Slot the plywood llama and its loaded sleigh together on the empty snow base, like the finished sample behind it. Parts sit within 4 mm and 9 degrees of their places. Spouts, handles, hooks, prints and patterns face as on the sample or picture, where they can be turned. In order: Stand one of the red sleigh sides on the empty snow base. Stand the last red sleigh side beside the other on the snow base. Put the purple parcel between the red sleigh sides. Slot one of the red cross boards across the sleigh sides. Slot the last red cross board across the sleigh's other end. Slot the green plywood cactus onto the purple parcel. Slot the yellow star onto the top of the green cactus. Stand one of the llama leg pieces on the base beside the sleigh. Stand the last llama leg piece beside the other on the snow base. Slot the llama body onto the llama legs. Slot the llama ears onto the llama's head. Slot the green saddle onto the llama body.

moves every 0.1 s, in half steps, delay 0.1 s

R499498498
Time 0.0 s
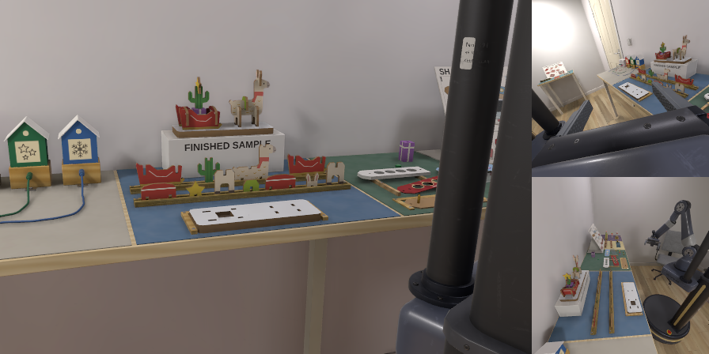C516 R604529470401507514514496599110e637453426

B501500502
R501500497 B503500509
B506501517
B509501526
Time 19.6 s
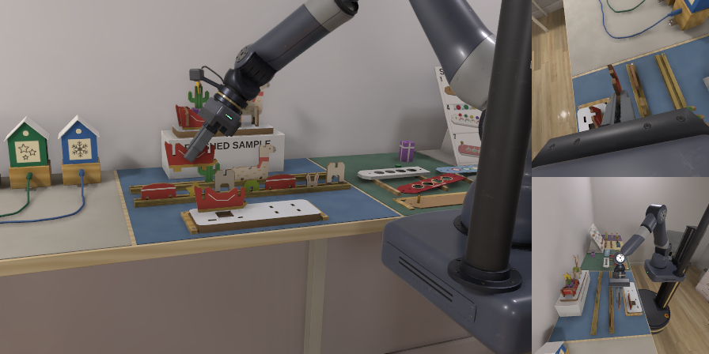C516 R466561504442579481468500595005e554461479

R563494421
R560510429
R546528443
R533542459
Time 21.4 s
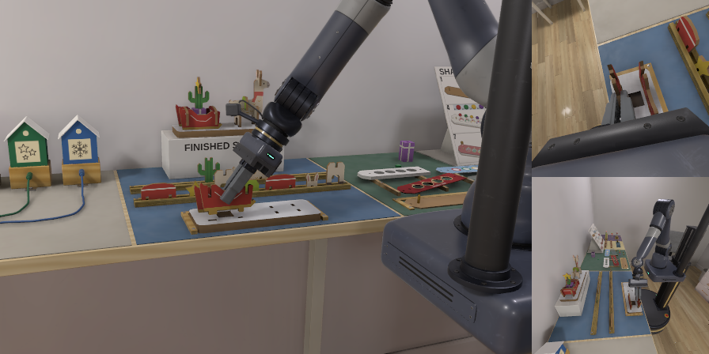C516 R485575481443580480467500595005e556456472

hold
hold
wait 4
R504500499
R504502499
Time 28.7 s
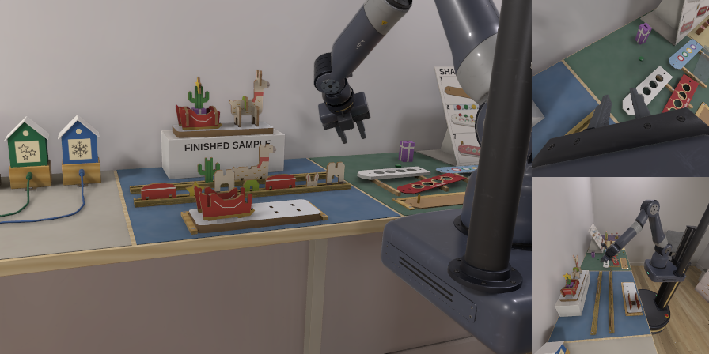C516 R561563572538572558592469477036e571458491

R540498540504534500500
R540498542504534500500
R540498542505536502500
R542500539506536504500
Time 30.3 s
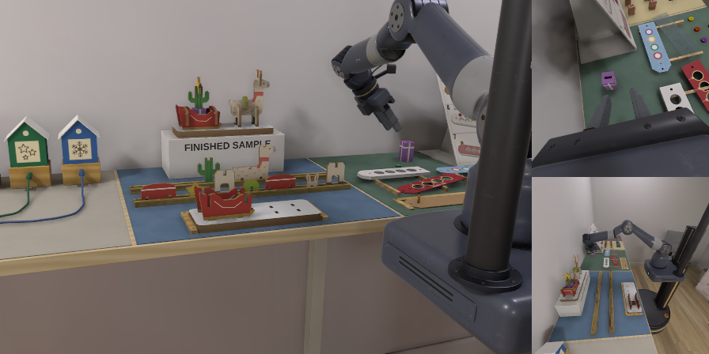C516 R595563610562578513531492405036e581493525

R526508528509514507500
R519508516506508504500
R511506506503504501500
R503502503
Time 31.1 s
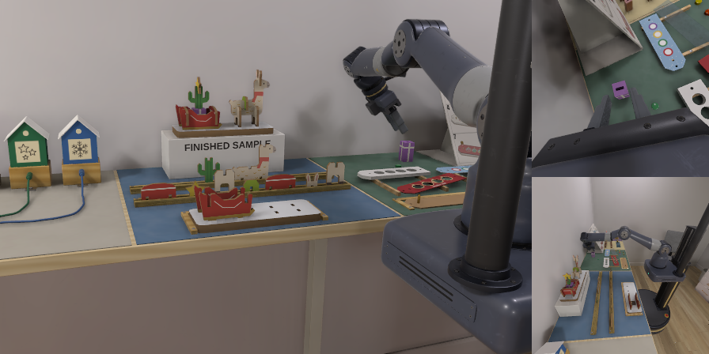C516 R601566618559580511519500402036e585504530

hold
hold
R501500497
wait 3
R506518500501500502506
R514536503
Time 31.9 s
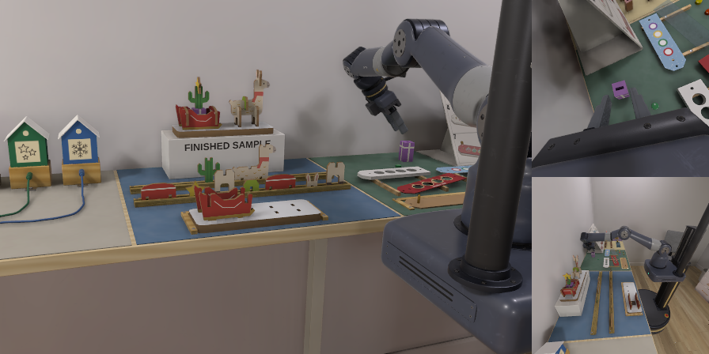C516 R601566618559580511519500402036e585504530

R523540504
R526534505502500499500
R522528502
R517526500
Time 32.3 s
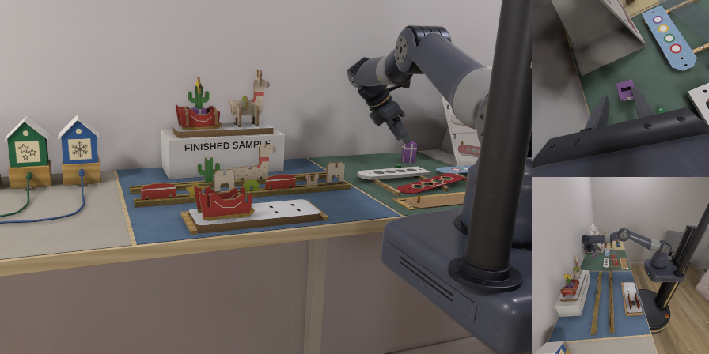C516 R605573619559580512519500402042e587507532

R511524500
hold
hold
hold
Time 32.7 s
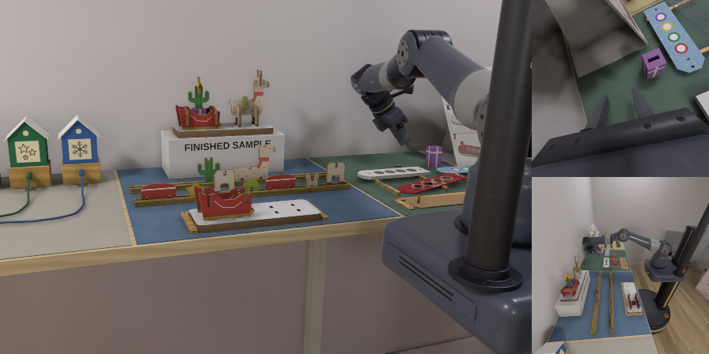C516 R607577619559580512519500402042e588509532

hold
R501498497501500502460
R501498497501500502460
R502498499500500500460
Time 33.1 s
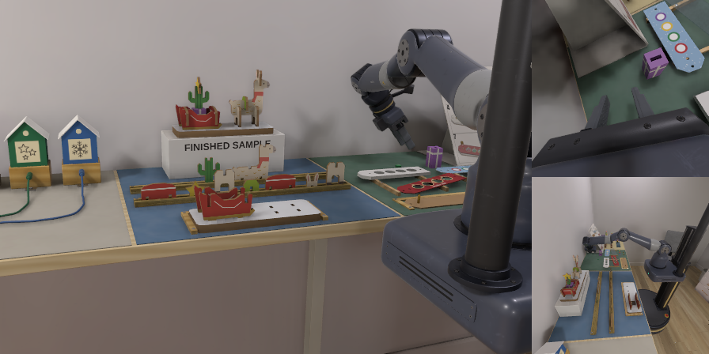C516 R607577619558580512519501402042e588508532

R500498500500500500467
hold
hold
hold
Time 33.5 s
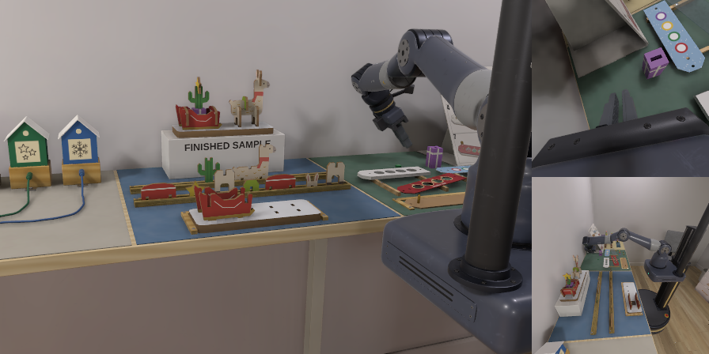C516 R607577619558580512519501402006e588508532

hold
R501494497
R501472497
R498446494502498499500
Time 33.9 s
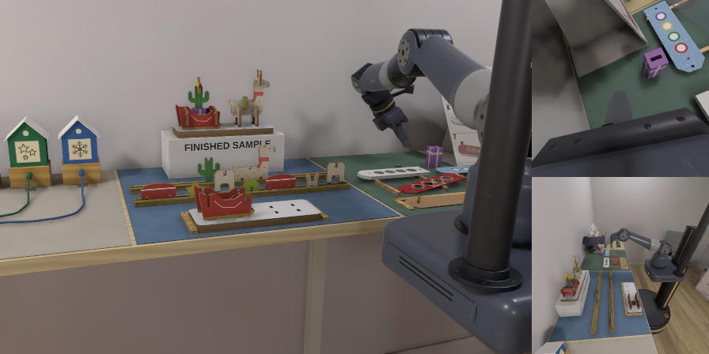C516 R607577619558580512519501402000e588508532

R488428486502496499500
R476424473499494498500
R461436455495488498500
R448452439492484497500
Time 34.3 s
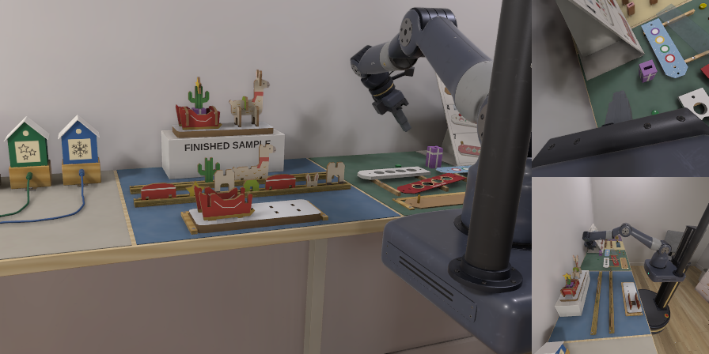C516 R604563616559580514522501402000e587496528

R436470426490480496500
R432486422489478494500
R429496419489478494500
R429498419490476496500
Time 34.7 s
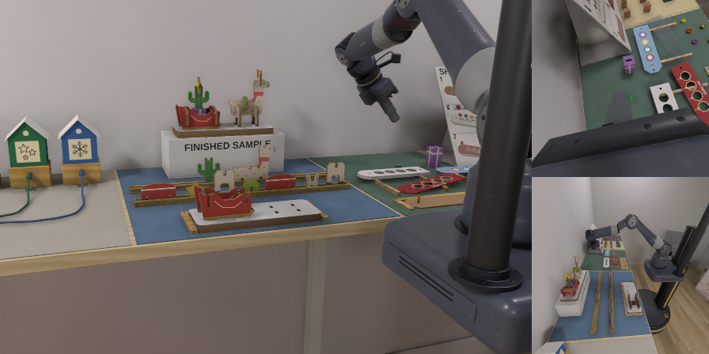C516 R591556601559579517536493407000e581478517

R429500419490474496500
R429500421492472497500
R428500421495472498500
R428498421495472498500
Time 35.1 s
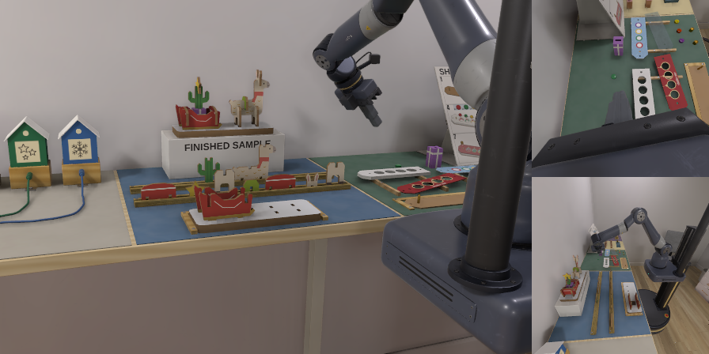C516 R575556583558578524554486417000e574468505

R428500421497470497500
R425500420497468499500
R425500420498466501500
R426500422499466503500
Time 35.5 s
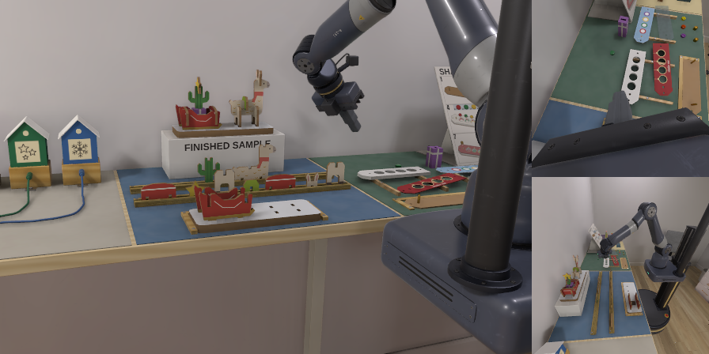C516 R558556566553577536571483432000e568460492

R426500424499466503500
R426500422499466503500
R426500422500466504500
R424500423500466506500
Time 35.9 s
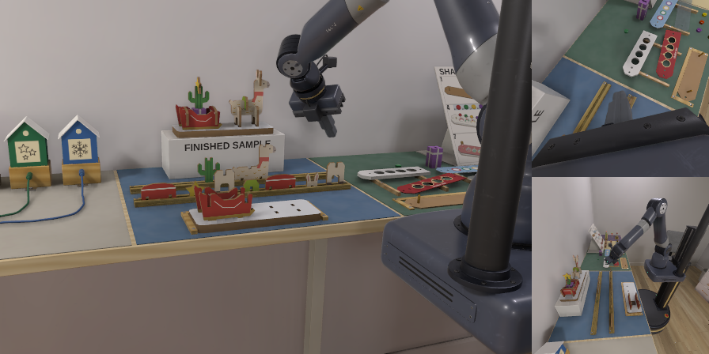C516 R542557548541578548587483453000e565454479

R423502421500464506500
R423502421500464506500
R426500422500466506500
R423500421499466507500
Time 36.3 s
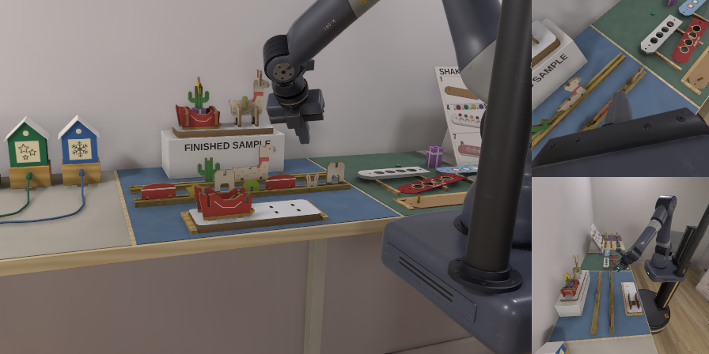C516 R525557531523578558597487478000e563451468

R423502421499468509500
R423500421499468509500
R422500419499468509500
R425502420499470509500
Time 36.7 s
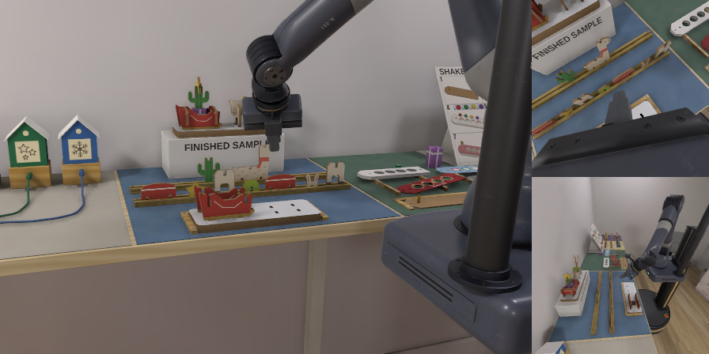C516 R507557513504579561600493503000e561450459

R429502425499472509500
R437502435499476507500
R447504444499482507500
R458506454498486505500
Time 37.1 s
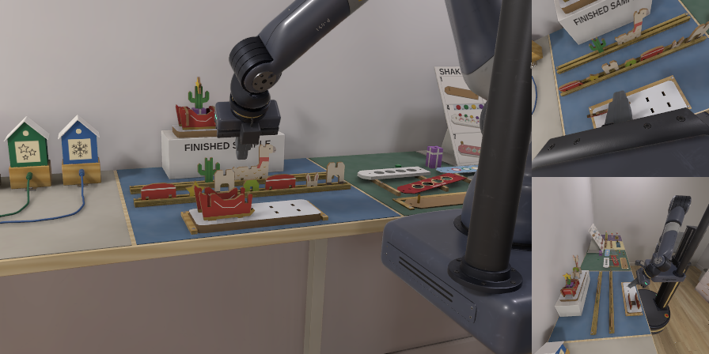C516 R491558496486579560597498524000e557451452

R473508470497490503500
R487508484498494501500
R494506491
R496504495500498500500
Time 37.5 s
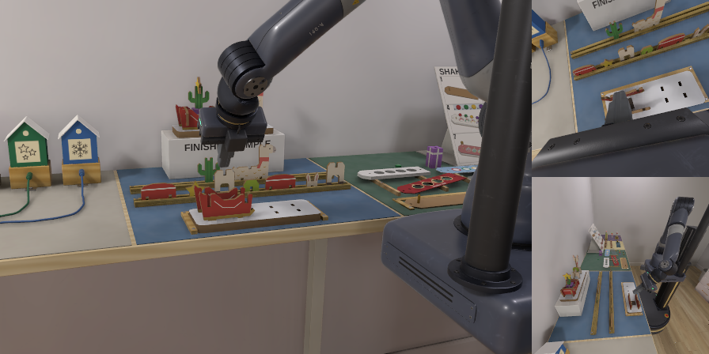C516 R485560489480579558595501531000e555452450

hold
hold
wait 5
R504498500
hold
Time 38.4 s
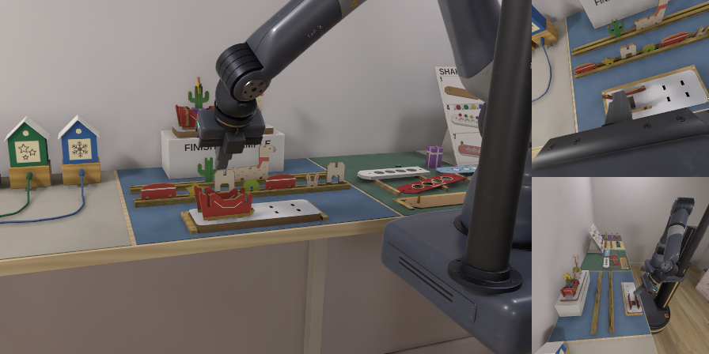C516 R484560488480579557595501532000e554453449

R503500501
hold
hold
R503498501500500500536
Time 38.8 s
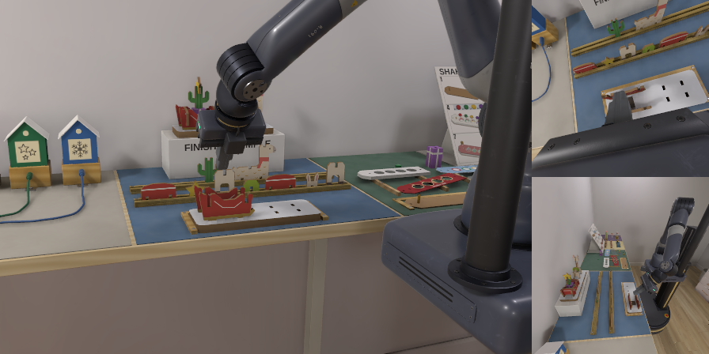C516 R484560488480579557595501532000e554453450

hold
hold
hold
hold
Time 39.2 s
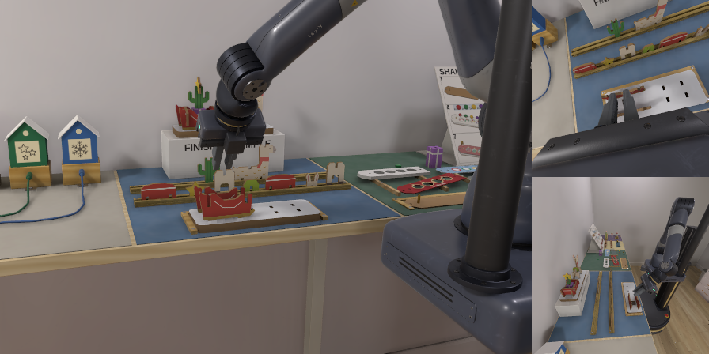C516 R484560488480579557595501532017e554453450

hold
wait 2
R503498501
R509488507500502500500
R521482515500504500500
